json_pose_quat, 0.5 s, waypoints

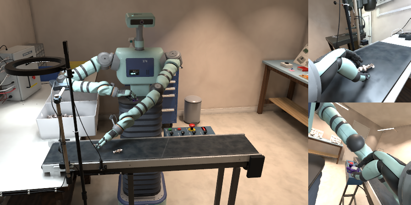R 260 -45 1138, -26 60 -76, 45 77 45, 6, tips 15 26 104, 14 50 105, 5 38 53. L 534 -238 984, -6 -66 -75, -95 27 -15, 37, tips 15 -15 104, 20 -64 105, 5 -64 105. Base. Camera 1750 -32 1754, -92 7 -39, 7 100 1
{"right": {"position": [0.260, -0.045, 1.138], "rotation": [0.199, -0.182, -0.920, -0.284], "gripper": 0.006, "thumb": [0.015, 0.026, 0.104], "index": [0.014, 0.050, 0.105], "middle": [0.005, 0.038, 0.053]}, "left": {"position": [0.534, -0.238, 0.984], "rotation": [0.231, 0.543, -0.762, 0.265], "gripper": 0.037, "thumb": [0.015, -0.015, 0.104], "index": [0.020, -0.064, 0.105], "middle": [0.005, -0.064, 0.105]}, "base": [0.000, 0.000, 0.000]}

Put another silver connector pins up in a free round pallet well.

{"right": {"position": [0.261, -0.045, 1.138], "rotation": [0.200, -0.182, -0.920, -0.285], "gripper": 0.000, "thumb": [0.015, 0.041, 0.100], "index": [0.016, 0.036, 0.099], "middle": [0.005, 0.038, 0.052]}, "left": {"position": [0.533, -0.239, 0.981], "rotation": [0.229, 0.543, -0.763, 0.266], "gripper": 0.027, "thumb": [0.013, -0.020, 0.105], "index": [0.020, -0.058, 0.105], "middle": [0.005, -0.057, 0.105]}}
